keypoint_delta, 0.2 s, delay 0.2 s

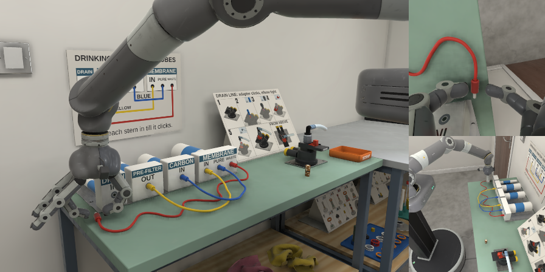R -263 339 698, -7 100 1, -89 -6 -45, 27, tips 0 -26 158, 30 125 156, 0 24 160, -30 125 156. Camera 356, 0 21 98, 100 1 0

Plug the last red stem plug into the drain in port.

R501514499502500502494498498t500500500i500501500m500500500r500500500
